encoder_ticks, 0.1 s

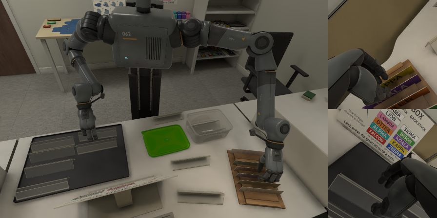R joints -39 46 -22 138 5 -46 27, 332 -236 101, 1 1 -100, 97 24 1, 43, tips 16 17 123, 26 77 125, 6 77 124, -13 40 66. L joints 60 87 -114 80 29 9 77, 546 537 112, 0 -2 -100, -100 7 0, 16, tips 17 -31 123, 25 -63 125, 6 -63 125, -14 -63 121. Torso joints 729. Base. Camera 905 51 814, -73 7 -68, 3 100 7
1606,2569,1802,3614,2103,1520,2360,43,16,17,123,26,77,125,6,77,124,-13,40,66,2731,3035,746,2957,2375,2148,2927,16,17,-31,123,25,-63,125,6,-63,125,-14,-63,121,729,0,0,2048

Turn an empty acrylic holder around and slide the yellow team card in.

1605,2567,1801,3614,2101,1520,2360,44,16,17,123,26,77,125,6,77,124,-13,40,66,2775,2923,641,2810,2487,2221,2879,16,17,-30,124,25,-63,125,6,-63,125,-14,-63,120,729,0,0,2048
